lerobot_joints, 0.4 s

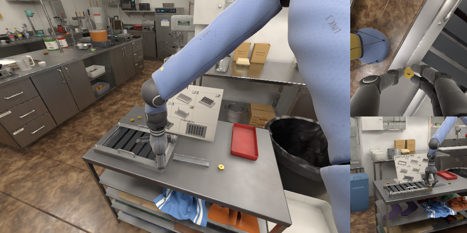R joints 124 14 -131 124 -47 12 -168, 591 -18 64, -1 0 -100, 100 0 -1, 14, tips 0 -22 176, 15 15 178, -15 15 178. Torso joints 652. Head -9 35. Camera 144 -16 634, 80 -12 -58, -15 -99 0
{"j1.pos": 124.2, "j2.pos": 14.3, "j3.pos": -130.8, "j4.pos": 124.1, "j5.pos": -47.2, "j6.pos": 12.1, "j7.pos": -167.7, "grip.pos": 9, "thumb_x.pos": 0.0, "thumb_y.pos": -21.8, "thumb_z.pos": 176.0, "index_x.pos": 15.2, "index_y.pos": 14.8, "index_z.pos": 177.7, "middle_x.pos": -15.2, "middle_y.pos": 15.3, "middle_z.pos": 177.7, "t1.pos": 652.0, "pan.pos": -8.8, "tilt.pos": 35.4}

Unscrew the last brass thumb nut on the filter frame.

{"j1.pos": 122.9, "j2.pos": 15.3, "j3.pos": -129.0, "j4.pos": 124.0, "j5.pos": -49.6, "j6.pos": 11.9, "j7.pos": -144.4, "grip.pos": 11, "thumb_x.pos": 0.0, "thumb_y.pos": -23.7, "thumb_z.pos": 176.0, "index_x.pos": 15.2, "index_y.pos": 17.0, "index_z.pos": 177.9, "middle_x.pos": -15.2, "middle_y.pos": 16.4, "middle_z.pos": 177.8, "t1.pos": 651.7, "pan.pos": -8.8, "tilt.pos": 35.4}
